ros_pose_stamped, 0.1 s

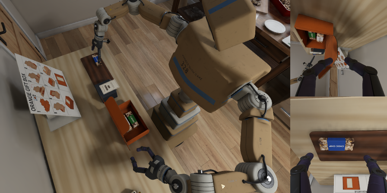R 460 -595 936, 38 -2 -93, 7 100 1, 126, tips 0 -72 146, 0 72 147. L 553 185 1069, 33 -75 -58, 91 41 -1, 28, tips 0 23 146, 0 -22 147. Base. Camera 593 248 1781, -29 -37 -88, -85 52 6
right_pose: {position: {x: 0.4601, y: -0.5946, z: 0.9364}, orientation: {x: 0.034, y: 0.981, z: -0.004, w: 0.192}}
right_gripper: {position: 0.1261}
right_thumb: {thumb_x: 0.0000, thumb_y: -0.0722, thumb_z: 0.1463}
right_index: {index_x: 0.0000, index_y: 0.0721, index_z: 0.1466}
left_pose: {position: {x: 0.5533, y: 0.1852, z: 1.0695}, orientation: {x: 0.482, y: 0.746, z: -0.252, w: 0.385}}
left_gripper: {position: 0.0282}
left_thumb: {thumb_x: 0.0000, thumb_y: 0.0228, thumb_z: 0.1464}
left_index: {index_x: 0.0000, index_y: -0.0220, index_z: 0.1469}
base: {forward: 0.0000, left: 0.0000, turn_left: 0.000}

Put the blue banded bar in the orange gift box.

right_pose: {position: {x: 0.4595, y: -0.6009, z: 0.9108}, orientation: {x: 0.016, y: 0.981, z: -0.001, w: 0.193}}
right_gripper: {position: 0.1260}
right_index: {index_x: 0.0000, index_y: 0.0714, index_z: 0.1468}
left_pose: {position: {x: 0.5537, y: 0.1846, z: 1.0693}, orientation: {x: 0.482, y: 0.746, z: -0.252, w: 0.385}}
left_thumb: {thumb_x: 0.0000, thumb_y: 0.0228, thumb_z: 0.1468}
left_index: {index_x: 0.0000, index_y: -0.0221, index_z: 0.1469}
base: {forward: 0.0002, left: -0.0002, turn_left: 0.000}
